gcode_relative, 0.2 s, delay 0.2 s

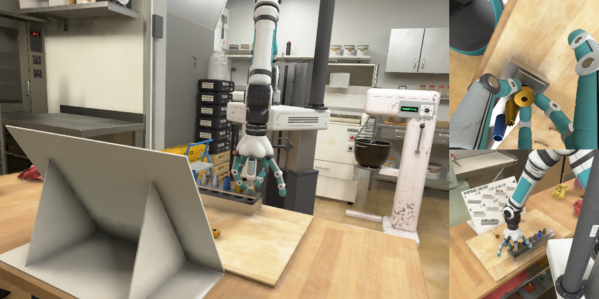R 328 357 89, 0 0 -100, 98 21 0, 26, tips 0 -20 147, 88 -28 145, 14 17 147, -11 18 146, -95 -30 143. Base. Camera 830 1071 361, -48 -85 -19, -87 48 6

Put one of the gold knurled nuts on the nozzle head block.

G91 G1 X6.1 Y-4.5 Z0.1 A0.0 B0.0 C0.2 S43.3
M100 (thumb) 0.0 -8.6 -0.9
M100 (index) 11.8 -4.1 -6.6
M100 (middle) 3.7 5.3 0.0
M100 (ring) -4.8 5.7 0.0
M100 (little) -6.9 -3.2 -5.2
